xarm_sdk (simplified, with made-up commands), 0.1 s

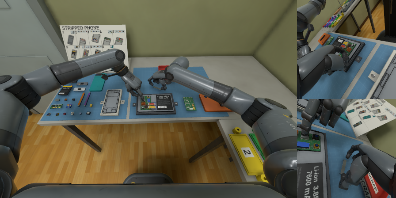R 639 -61 818, 2 -1 -100, 61 80 0, 33, tips 17 12 111, 27 80 112, 6 44 74, -13 40 66. L 556 81 840, 2 3 -100, 38 92 3, 0, tips 35 -77 95, 30 -110 121, 6 -40 65, -13 -38 59. Base. Head 0 52. Camera 124 -1 1339, 62 0 -78, -1 -100 0
right.set_servo_cartesian([639.0, -61.2, 818.4, 179.8, 1.0, 142.7])
right.set_gripper_position(295)
right.move_thumb(17.2, 12.0, 111.0)
right.move_index(27.0, 80.2, 111.9)
right.move_middle(5.6, 43.5, 74.1)
right.move_ring(-13.1, 40.4, 65.9)
left.set_servo_cartesian([556.0, 81.5, 840.0, 178.2, 0.4, 157.4])
left.set_gripper_position(0)
left.move_thumb(35.2, -77.2, 94.7)
left.move_index(29.5, -109.9, 120.7)
left.move_middle(5.6, -40.2, 64.8)
left.move_ring(-13.0, -37.6, 59.1)
base.move(0.0, 0.0, 0.0)
head.move(-0.3, 51.6)

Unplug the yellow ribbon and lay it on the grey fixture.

right.set_servo_cartesian([634.6, -59.7, 827.3, 179.8, 1.0, 144.5])
right.set_gripper_position(282)
right.move_thumb(17.2, 13.7, 109.6)
right.move_index(26.9, 78.8, 110.4)
right.move_middle(5.6, 43.5, 74.3)
right.move_ring(-13.3, 40.3, 66.1)
left.set_servo_cartesian([557.3, 84.8, 832.4, 176.3, 0.4, 157.4])
left.move_thumb(35.7, -77.2, 94.8)
left.move_index(28.6, -98.3, 124.3)
left.move_middle(5.6, -39.9, 65.4)
left.move_ring(-12.8, -37.5, 59.6)
head.move(-0.3, 51.4)
